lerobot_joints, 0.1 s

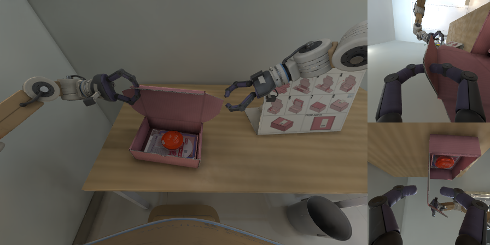R joints 117 49 -113 101 -34 33 -11, 454 -147 212, 12 74 -67, -99 15 -2, 40, tips 0 -29 130, 0 28 130. L joints 63 47 -53 81 -41 59 63, 450 141 273, -6 -99 8, -14 -7 -99, 1, tips 0 10 130, 0 -8 131. Torso joints 437. Base. Head 0 49. Camera 104 0 503, 65 0 -76, 0 -100 0
{"right_j1.pos": 117.0, "right_j2.pos": 48.7, "right_j3.pos": -112.5, "right_j4.pos": 100.5, "right_j5.pos": -34.0, "right_j6.pos": 33.1, "right_j7.pos": -10.9, "right_grip.pos": 31, "right_thumb_x.pos": 0.0, "right_thumb_y.pos": -28.6, "right_thumb_z.pos": 130.2, "right_index_x.pos": 0.0, "right_index_y.pos": 27.5, "right_index_z.pos": 130.3, "left_j1.pos": 63.4, "left_j2.pos": 47.1, "left_j3.pos": -53.1, "left_j4.pos": 81.2, "left_j5.pos": -40.7, "left_j6.pos": 59.4, "left_j7.pos": 62.7, "left_grip.pos": 1, "left_thumb_x.pos": 0.0, "left_thumb_y.pos": 9.6, "left_thumb_z.pos": 129.8, "left_index_x.pos": 0.0, "left_index_y.pos": -7.8, "left_index_z.pos": 131.3, "t1.pos": 436.9, "forward.pos": 0.0, "left.pos": 0.0, "turn_left.pos": 0.0, "pan.pos": 0.1, "tilt.pos": 49.1}

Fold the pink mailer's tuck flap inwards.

{"right_j1.pos": 117.0, "right_j2.pos": 48.7, "right_j3.pos": -112.5, "right_j4.pos": 100.5, "right_j5.pos": -34.0, "right_j6.pos": 33.1, "right_j7.pos": -10.8, "right_grip.pos": 32, "right_thumb_x.pos": 0.0, "right_thumb_y.pos": -28.7, "right_thumb_z.pos": 130.2, "right_index_x.pos": 0.0, "right_index_y.pos": 28.3, "right_index_z.pos": 130.3, "left_j1.pos": 64.0, "left_j2.pos": 46.9, "left_j3.pos": -62.9, "left_j4.pos": 77.6, "left_j5.pos": -31.7, "left_j6.pos": 66.2, "left_j7.pos": 38.0, "left_grip.pos": 0, "left_thumb_x.pos": 0.0, "left_thumb_y.pos": -1.3, "left_thumb_z.pos": 121.7, "left_index_x.pos": 0.0, "left_index_y.pos": 13.6, "left_index_z.pos": 115.5, "t1.pos": 437.1, "forward.pos": 0.1, "left.pos": -0.1, "turn_left.pos": 0.0, "pan.pos": 0.1, "tilt.pos": 49.0}
